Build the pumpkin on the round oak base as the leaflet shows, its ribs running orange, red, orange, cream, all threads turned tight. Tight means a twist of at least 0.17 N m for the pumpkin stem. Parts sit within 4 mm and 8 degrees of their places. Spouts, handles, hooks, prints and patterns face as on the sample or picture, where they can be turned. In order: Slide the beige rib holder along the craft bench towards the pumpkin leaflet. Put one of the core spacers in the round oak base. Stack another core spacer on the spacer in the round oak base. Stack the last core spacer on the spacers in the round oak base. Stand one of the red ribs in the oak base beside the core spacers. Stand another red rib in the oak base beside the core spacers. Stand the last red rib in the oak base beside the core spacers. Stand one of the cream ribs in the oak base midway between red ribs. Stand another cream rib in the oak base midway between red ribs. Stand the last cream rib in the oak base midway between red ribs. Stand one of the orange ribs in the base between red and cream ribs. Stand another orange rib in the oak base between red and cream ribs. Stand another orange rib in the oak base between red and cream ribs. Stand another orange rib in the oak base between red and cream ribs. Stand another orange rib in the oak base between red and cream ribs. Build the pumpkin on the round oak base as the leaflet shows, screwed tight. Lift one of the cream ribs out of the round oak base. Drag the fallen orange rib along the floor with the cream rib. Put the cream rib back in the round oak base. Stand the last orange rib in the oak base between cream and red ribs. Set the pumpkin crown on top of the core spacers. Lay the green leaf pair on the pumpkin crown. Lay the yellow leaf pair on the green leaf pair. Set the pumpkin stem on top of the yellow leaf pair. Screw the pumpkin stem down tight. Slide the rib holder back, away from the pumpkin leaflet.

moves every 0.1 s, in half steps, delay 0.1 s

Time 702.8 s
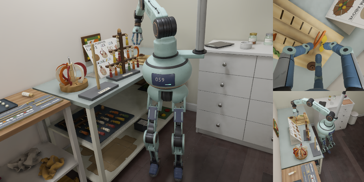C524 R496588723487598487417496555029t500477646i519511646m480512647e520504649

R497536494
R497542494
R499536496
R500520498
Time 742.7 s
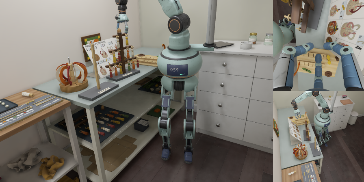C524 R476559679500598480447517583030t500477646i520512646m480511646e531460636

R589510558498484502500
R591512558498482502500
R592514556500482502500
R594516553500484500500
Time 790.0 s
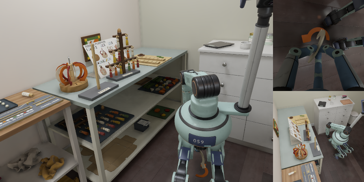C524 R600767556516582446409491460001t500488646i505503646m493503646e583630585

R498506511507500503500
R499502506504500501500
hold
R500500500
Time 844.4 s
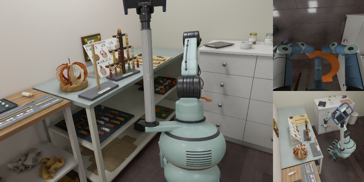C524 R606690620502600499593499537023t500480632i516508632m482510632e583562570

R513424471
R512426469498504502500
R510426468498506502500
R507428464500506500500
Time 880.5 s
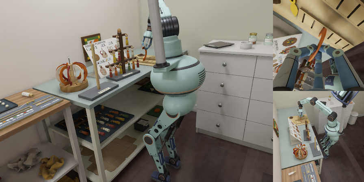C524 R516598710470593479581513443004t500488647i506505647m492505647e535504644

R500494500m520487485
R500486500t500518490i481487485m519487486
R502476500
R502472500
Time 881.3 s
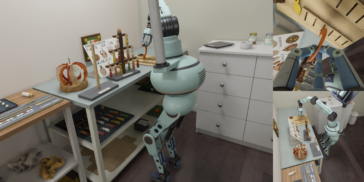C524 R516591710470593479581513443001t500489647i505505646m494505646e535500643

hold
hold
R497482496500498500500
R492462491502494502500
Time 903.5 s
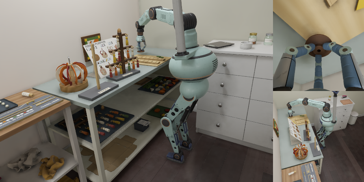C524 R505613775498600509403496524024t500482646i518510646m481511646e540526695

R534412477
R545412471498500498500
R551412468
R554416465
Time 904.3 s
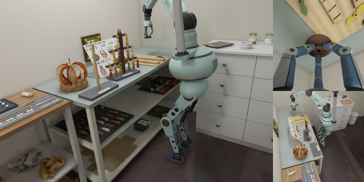C524 R526577762498600508403496524024t500482646i518511646m481510646e551485681

R560422462
R560422462498500498500i485492492m517492492
R560422462
R560420462
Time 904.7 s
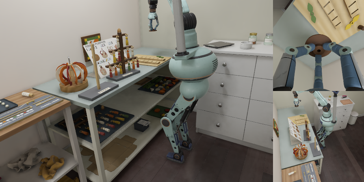C524 R539560753498600507403496524024t500482646i518511646m481511646e559471671

R560420460498502498500
R560422462
R560424462496500499500
R556426463
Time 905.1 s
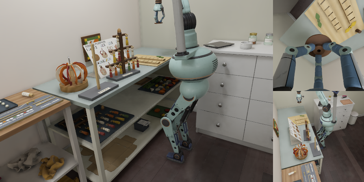C524 R552543745498600506403497524024t500482646i518511646m481511646e565461659

R549434468
R542446474
R531460482
R522472488498500498500
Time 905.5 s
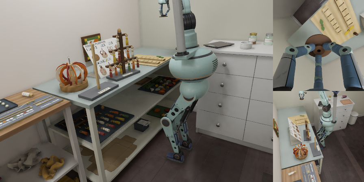C524 R563529737498600505403497524024t500482646i518511646m481511646e570455649

R511486494
hold
hold
hold
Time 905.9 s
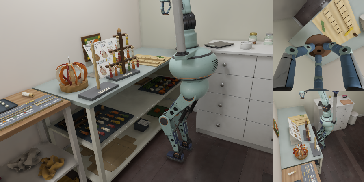C524 R564527736499600504403498524024t500482646i518511646m481511646e570455648

B500501500
B500505500
B500510500
B500516500
B500521500
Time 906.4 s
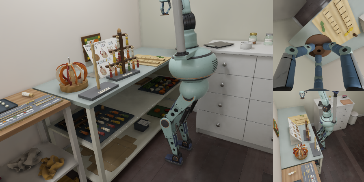C524 R563527735499600504403498524024t500482646i518511646m481511646e569455647

B500525500
B500528500
B500532500
B500535500
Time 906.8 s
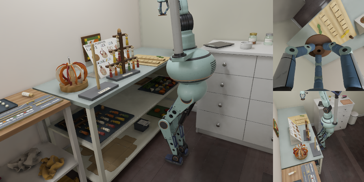C524 R556527725499600504403498524024t500482646i518511646m481511646e561455635

B500536500
B500537500
B500537500
B500535500
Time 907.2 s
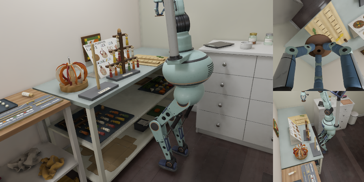C524 R548527713499600504403498524024t500482646i518511646m481511646e555455625

B500534500
B500531500
B501528500
Ri484493492m518493492 B501525501
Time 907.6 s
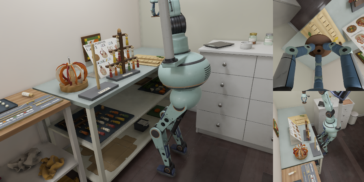C524 R540527701499600504403498524024t500482646i518511646m481511646e546455613

B500520501
B500515500
B500510499
B500505500
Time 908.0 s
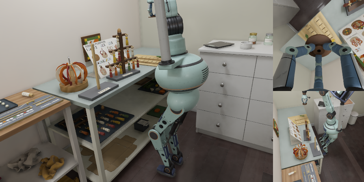C524 R534527694499600504403498524024t500482646i518511646m481511646e541455606

B500501502
B500500507
B500500514
B500500521
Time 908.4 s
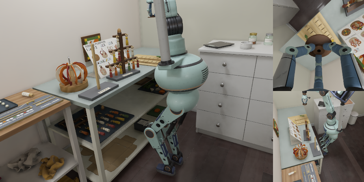C524 R533527693499600504403498523024t500482646i518511646m481511646e540455605

B500500528
B500500534
B500500540
B500500547
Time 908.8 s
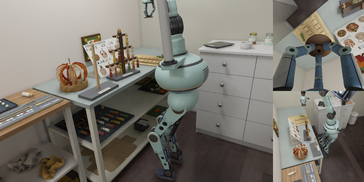C524 R521527691499600504401498514024t500482646i518511646m481511646e536455604

B500500552
B500500557
B500500562
B500500567
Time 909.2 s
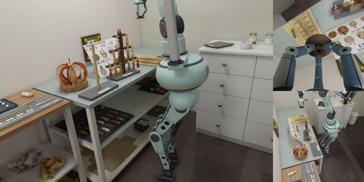C524 R505527686498600504400498500024t500482646i518511646m481511646e532455602

B500500570
B500500574
B500500577
B500500581
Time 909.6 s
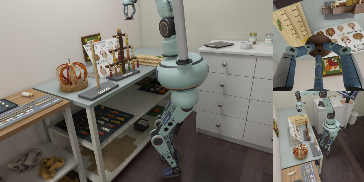C524 R482527675497600503402498479024t500482646i518511646m481511646e526455598

B500500582
Rt499510495i483493491m518491491 B500500583
B500500584
B500500584
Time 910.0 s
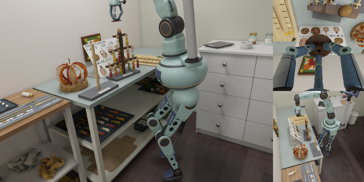C524 R456527653497600503412498453024t500482646i518511646m481511646e519455591

B500500585
Rt499510496i484493492m518492492 B500500584
B500500583
B500500580
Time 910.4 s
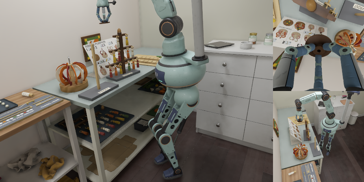C524 R440527630496600502425498434024t500482646i517511646m481511646e516455585

B500500578
Rt499510496m519492491 B500500576
B500500573
B500500567
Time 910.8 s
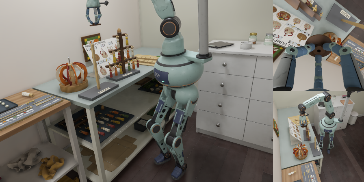C524 R429527603496600501442498418024t500482646i517511646m481511646e514455577

B500500564
B500500559
B500500554
B500500549
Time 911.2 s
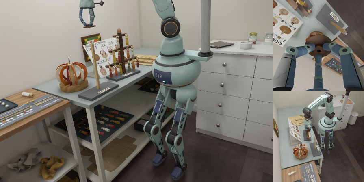C524 R425527577496600500461498408024t500482646i517511646m481511646e513455569

B500500543
B500500536
B500500530
Rt499510495i485492492 B500500524
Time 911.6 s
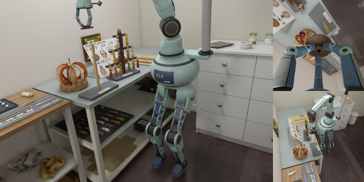C524 R425527562496600499473498404024t500482646i517511646m481511646e514455565

B500500517
B500500511
hold
hold
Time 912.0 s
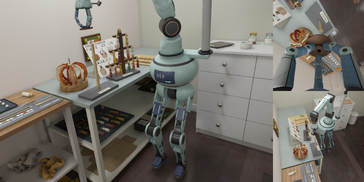C524 R426527556496600499477498403024t500482646i518511646m481511646e514455564

R498500500
R487506509500502500500
R473514517500506500500t499510495m519492490
R455524529500508502500t499510495
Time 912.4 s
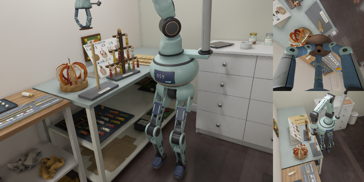C524 R424528557496600499476498403024t500482646i518511646m481511646e511456564

R438532538500512502500t499510496
R427538546498514502500t499510496m518493491
R420542550498514502500
R420544550500514502500
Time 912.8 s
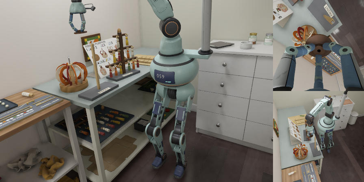C524 R410535566495600499467497405024t500482646i518510646m482511646e497464567

R420546550501514504500
R422552548501512504500
R425556547499510504500
R431562542498508502500
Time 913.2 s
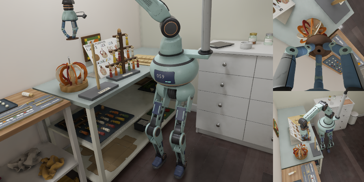C524 R395544575494600499459497409024t500482646i518510646m482511646e485473571

R440568538500506502500
R456570527500504502500t499510495m518491491
R474564515
R489550506
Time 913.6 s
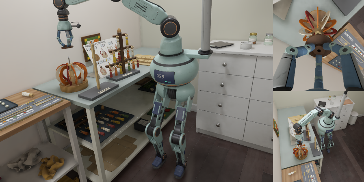C524 R382558583493600499455496411024t500482646i518510646m482511646e472488576

R498536500t499510495i484493492
R500518500t499510495
Rt499510495
R500500500t499510496m517492492
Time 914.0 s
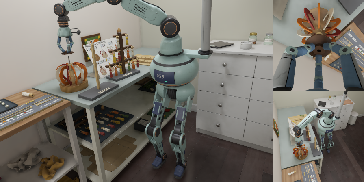C524 R381567584493600499455496411024t500482646i518510646m482511646e470491576

hold
hold
Rt499510496m518491491
hold
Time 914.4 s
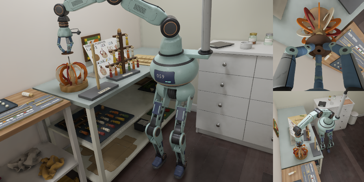C524 R381567584492600499455496411024t500482646i518511646m482511646e470491576

hold
R500498498
hold
hold
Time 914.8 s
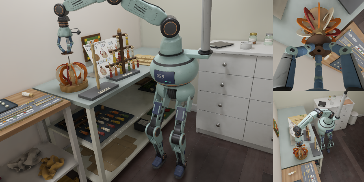C524 R381566584492600499455496411024t500482646i518511646m482511646e470491576

hold
R500504500
R502508500t499510495m518492491
R502510500502500500500
R502510500
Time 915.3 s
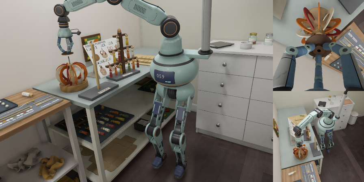C524 R381567584492600499455496411024t500482646i518511646m482511646e470491576

R500512500
R500510500502500500500
R500510500t499510495
R500510500t499510495
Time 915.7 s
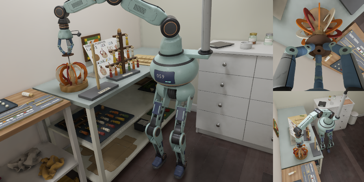C524 R381570584493600501455498411024t500482646i518511646m482511646e470492576

R500512500t499510496
R502512500t499510496i484494492
R502510500t499510496
R500510500t499510495
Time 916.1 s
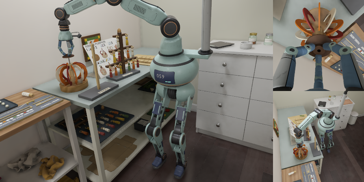C524 R381572584493600501455498411024t500482646i518511646m482511646e470492576

R500508500t499510496
R500504500t499510496m517492492
Rt499510496
Rt499510495i485493492
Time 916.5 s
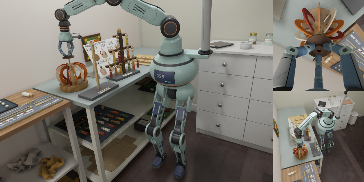C524 R381573584493600501455498411024t500482646i518511646m481511646e470492575

Rt499510495m518492491
R500508500t499510495
R500522500t499509496
R500534500t499509496
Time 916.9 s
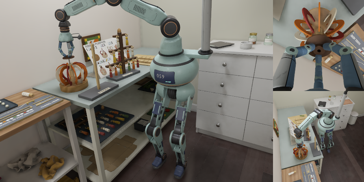C524 R381575584493600501455498411024t500482646i518511646m481511646e469492575

R500542500t499509496
R500540500t499509496
R500530500t499509496i485493493
R500518500t499509496
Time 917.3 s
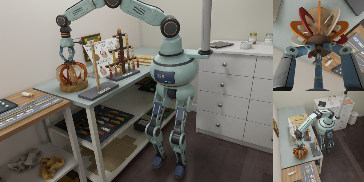C524 R381583584493600501455498411024t500482646i518511646m481511646e468495575

R500508500t499509496
Rt499509496
Rt499509496
Rt499509496
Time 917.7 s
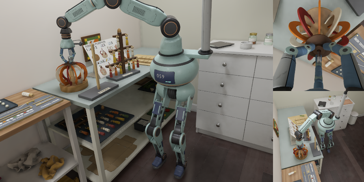C524 R381585584493600501455498411024t500482646i518511646m481511646e467496575

Rt499508497i488494495m514494494
Rt500503499i495498498m506497498
Rt500499500i501500500m499500500
Rt500497500i502502500m498502500
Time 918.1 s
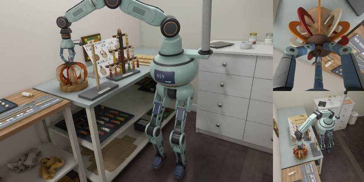C524 R381585584493600501455498411026t500481646i519511646m480511647e467496575

Rt500495500i504502500m496503500
Rt500490500i507504500m494504500
Rt500489500i509505501m495502500
Rt500491500i508505501
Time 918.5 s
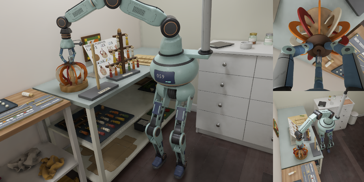C524 R381585584493600501455498411038t500474646i523514646m476514647e467496575

Rt500494500i507504501m499500500
Rt500498500i503501501
R500498500t500504499i495497499m506497498
R500484500t500511497i487492496m512493495
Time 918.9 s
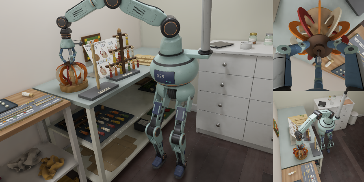C524 R381585584493600501455498411047t500467646i528517646m474515646e467496575

R500466500t500513497i484491494m515492494
R505448507t500505499i492495497m506496497
R514440518t500493502i507504502m492505503
R528440541500502498500t500485503i516509505m482510505
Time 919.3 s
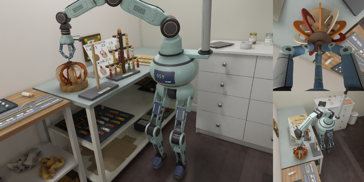C524 R382575586493600501455497411024t500476644i516510643m485509642e470491576

R545446567t500487502i516509504m483510504
R559462582500502498500
R566476589498502498500
R566488589498504498500
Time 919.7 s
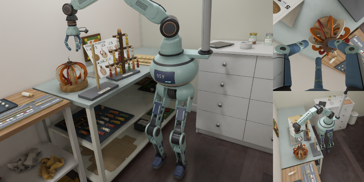C524 R394566602493600500454497411057t500463646i532518646m468518646e479480583

R566496589499504496500
R568502587499504496500
R570508588
R570510588500504498500
